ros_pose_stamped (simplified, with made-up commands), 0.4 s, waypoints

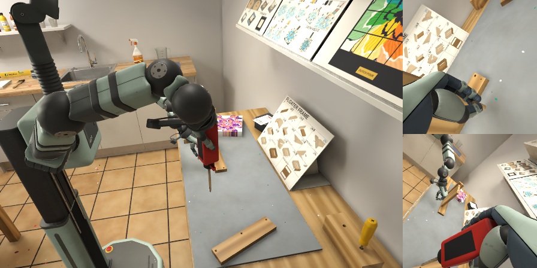R 508 -351 473, 3 14 -99, 35 93 14, 25, tips -17 18 96, 18 50 103, 5 61 105, -12 61 102. L 535 102 100, -1 0 -100, -97 26 1, 1, tips 13 -32 104, 20 -45 105, 6 -46 105, -8 -34 51. Base. Camera 451 -868 816, 9 85 -53, 99 -15 -7
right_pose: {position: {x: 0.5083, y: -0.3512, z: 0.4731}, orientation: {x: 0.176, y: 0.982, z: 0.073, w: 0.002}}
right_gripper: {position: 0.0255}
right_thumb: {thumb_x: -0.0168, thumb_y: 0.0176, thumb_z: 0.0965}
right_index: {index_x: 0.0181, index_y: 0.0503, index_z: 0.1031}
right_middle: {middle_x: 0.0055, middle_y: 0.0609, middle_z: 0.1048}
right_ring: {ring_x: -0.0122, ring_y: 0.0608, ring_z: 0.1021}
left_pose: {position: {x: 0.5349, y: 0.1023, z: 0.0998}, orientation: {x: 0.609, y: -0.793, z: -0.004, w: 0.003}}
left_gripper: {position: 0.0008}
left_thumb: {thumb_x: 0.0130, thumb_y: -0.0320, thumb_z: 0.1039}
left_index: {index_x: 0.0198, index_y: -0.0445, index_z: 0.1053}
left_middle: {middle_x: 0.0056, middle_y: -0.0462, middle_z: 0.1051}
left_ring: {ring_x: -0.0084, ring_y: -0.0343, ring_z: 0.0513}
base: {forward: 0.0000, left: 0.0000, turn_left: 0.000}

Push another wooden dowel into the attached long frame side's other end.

right_pose: {position: {x: 0.5078, y: -0.3517, z: 0.4741}, orientation: {x: 0.176, y: 0.982, z: 0.073, w: 0.002}}
right_gripper: {position: 0.0103}
right_thumb: {thumb_x: 0.0072, thumb_y: 0.0639, thumb_z: 0.0793}
right_index: {index_x: 0.0169, index_y: 0.0302, index_z: 0.0925}
right_middle: {middle_x: 0.0043, middle_y: 0.0455, middle_z: 0.0993}
right_ring: {ring_x: -0.0096, ring_y: 0.0516, ring_z: 0.1000}
left_pose: {position: {x: 0.5873, y: 0.0701, z: 0.0990}, orientation: {x: 0.726, y: -0.688, z: -0.001, w: 0.002}}
left_gripper: {position: 0.0000}
left_thumb: {thumb_x: 0.0120, thumb_y: -0.0330, thumb_z: 0.1039}
left_index: {index_x: 0.0194, index_y: -0.0437, index_z: 0.1043}
left_middle: {middle_x: 0.0052, middle_y: -0.0444, middle_z: 0.1040}
left_ring: {ring_x: -0.0084, ring_y: -0.0343, ring_z: 0.0516}
base: {forward: -0.0005, left: -0.0004, turn_left: -0.001}
